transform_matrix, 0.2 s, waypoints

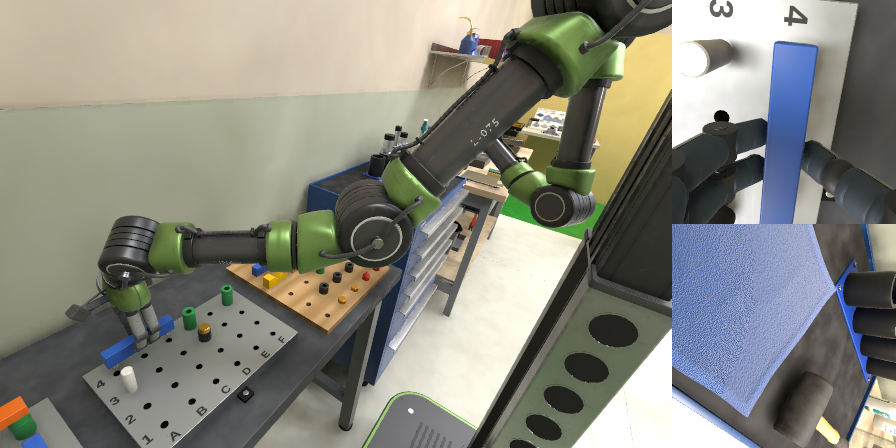R 382 -394 1094, 65 -37 -67, 58 -33 74, 126, tips 0 -75 146, 12 74 147, -12 74 147. L 583 550 932, -2 -1 -100, 100 1 -2, 15, tips 0 16 145, 12 -16 147, -12 -16 146. Base. Camera 80 728 1439, 45 -76 -47, -82 -56 11
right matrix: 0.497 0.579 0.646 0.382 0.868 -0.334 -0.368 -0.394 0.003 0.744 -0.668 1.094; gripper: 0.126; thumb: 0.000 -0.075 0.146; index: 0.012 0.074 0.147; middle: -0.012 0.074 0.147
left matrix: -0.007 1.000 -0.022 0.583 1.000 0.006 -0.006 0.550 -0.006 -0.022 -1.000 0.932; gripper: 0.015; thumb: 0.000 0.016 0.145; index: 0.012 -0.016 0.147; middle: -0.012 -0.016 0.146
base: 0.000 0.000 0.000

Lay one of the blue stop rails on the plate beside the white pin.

right matrix: 0.497 0.578 0.647 0.382 0.868 -0.335 -0.368 -0.394 0.004 0.744 -0.668 1.094
left matrix: -0.006 1.000 -0.022 0.582 1.000 0.006 -0.006 0.549 -0.006 -0.022 -1.000 0.931; gripper: 0.000; thumb: 0.000 0.002 0.139; index: 0.012 -0.003 0.142; middle: -0.012 -0.004 0.142
